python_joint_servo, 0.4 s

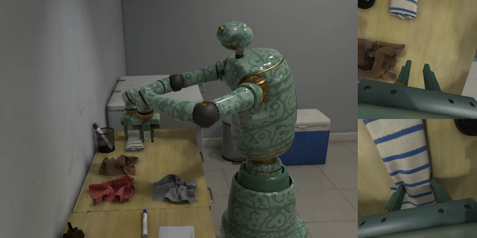R joints 92 6 -80 52 108 -108 -10, 646 -65 767, -1 -1 -100, 100 -1 -1, 59. L joints 100 48 -82 95 128 -99 -14, 565 212 862, -1 -27 -96, -100 1 1, 29. Torso joints 187. Base. Camera 491 1752 1482, -4 -94 -33, -100 5 -3
right.servo_j([1.606, 0.106, -1.399, 0.906, 1.888, -1.879, -0.176])
right.gripper.move(0.059)
left.servo_j([1.751, 0.843, -1.439, 1.656, 2.242, -1.737, -0.249])
left.gripper.move(0.029)
torso.move(0.187)
base.move(0.000, 0.000, 0.000)

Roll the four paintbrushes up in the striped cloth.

right.servo_j([1.602, 0.124, -1.404, 0.952, 1.893, -1.883, -0.146])
right.gripper.move(0.053)
